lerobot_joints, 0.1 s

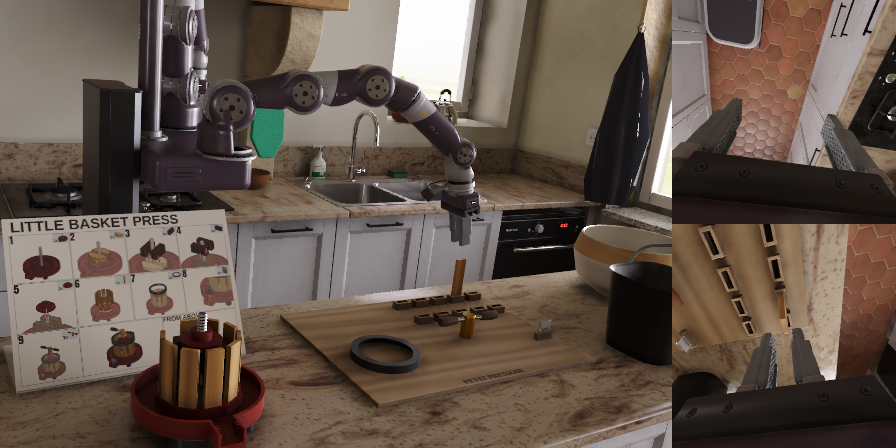R joints 16 75 -6 59 5 42 -18, 635 -341 180, 19 0 -98, 2 100 1, 22. L joints 60 -9 30 120 0 40 -60, 192 416 354, 0 0 -100, 0 100 0, 94. Torso joints 997. Base. Camera -498 -1582 623, 51 82 -26, 86 -50 10
{"right_j1.pos": 16.2, "right_j2.pos": 75.0, "right_j3.pos": -6.5, "right_j4.pos": 58.7, "right_j5.pos": 4.9, "right_j6.pos": 41.9, "right_j7.pos": -18.1, "right_grip.pos": 23, "left_j1.pos": 60.4, "left_j2.pos": -9.4, "left_j3.pos": 29.5, "left_j4.pos": 120.1, "left_j5.pos": 0.1, "left_j6.pos": 39.7, "left_j7.pos": -60.4, "left_grip.pos": 100, "t1.pos": 997.5, "forward.pos": 0.0, "left.pos": 0.0, "turn_left.pos": 0.0}

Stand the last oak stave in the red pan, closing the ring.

{"right_j1.pos": 16.0, "right_j2.pos": 76.1, "right_j3.pos": -6.6, "right_j4.pos": 57.5, "right_j5.pos": 5.2, "right_j6.pos": 41.8, "right_j7.pos": -18.1, "right_grip.pos": 23, "left_j1.pos": 60.5, "left_j2.pos": -9.4, "left_j3.pos": 29.5, "left_j4.pos": 120.2, "left_j5.pos": 0.1, "left_j6.pos": 39.7, "left_j7.pos": -60.5, "left_grip.pos": 100, "t1.pos": 997.6, "forward.pos": 0.1, "left.pos": 0.0, "turn_left.pos": 0.0}
